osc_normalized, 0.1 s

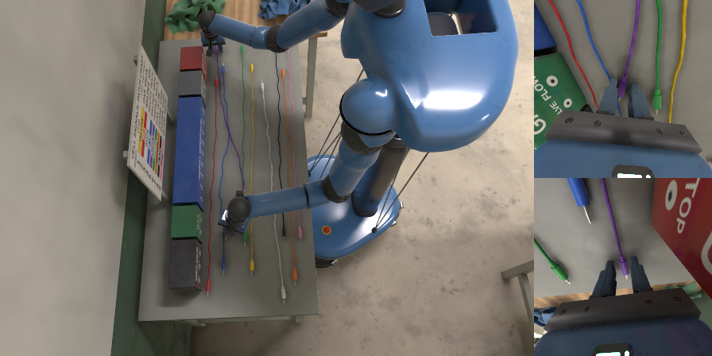R 540 -533 866, 1 -20 -98, 100 5 0, 28. L 485 285 868, 27 3 -96, -90 37 -24, 23. Base. Camera 276 700 2343, 4 -38 -92, -100 4 -6

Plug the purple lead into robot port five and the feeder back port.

[0.000, 0.000, 0.000, 0.000, 0.000, 0.000, 0.41, 0.000, 0.000, 0.000, 0.000, 0.000, 0.000, 0.52, 0.000, 0.000, 0.000]
